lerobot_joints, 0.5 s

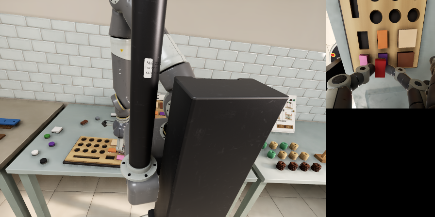R joints -37 40 -3 140 35 -1 20, 339 177 70, 5 -2 -100, 94 -34 5, 21, tips 0 -24 176, 30 111 168, 0 20 178, -30 111 168. Torso joints 880. Base. Camera -347 206 689, 84 -27 -48, -24 -96 11
{"j1.pos": -37.1, "j2.pos": 39.6, "j3.pos": -2.6, "j4.pos": 139.8, "j5.pos": 35.2, "j6.pos": -1.5, "j7.pos": 20.3, "grip.pos": 13, "thumb_x.pos": 0.0, "thumb_y.pos": -23.9, "thumb_z.pos": 175.9, "index_x.pos": 30.3, "index_y.pos": 110.9, "index_z.pos": 167.9, "middle_x.pos": 0.0, "middle_y.pos": 19.9, "middle_z.pos": 178.2, "ring_x.pos": -30.3, "ring_y.pos": 110.8, "ring_z.pos": 167.9, "t1.pos": 880.3, "forward.pos": 0.0, "left.pos": 0.0, "turn_left.pos": 0.0}

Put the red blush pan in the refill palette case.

{"j1.pos": -51.0, "j2.pos": 41.8, "j3.pos": -5.2, "j4.pos": 135.4, "j5.pos": 37.7, "j6.pos": 1.8, "j7.pos": 22.9, "grip.pos": 4, "thumb_x.pos": 0.0, "thumb_y.pos": -21.4, "thumb_z.pos": 175.2, "index_x.pos": 30.3, "index_y.pos": 110.8, "index_z.pos": 168.0, "middle_x.pos": 0.0, "middle_y.pos": 15.5, "middle_z.pos": 176.9, "ring_x.pos": -30.3, "ring_y.pos": 110.8, "ring_z.pos": 168.0, "t1.pos": 880.3, "forward.pos": 0.0, "left.pos": 0.0, "turn_left.pos": 0.0}
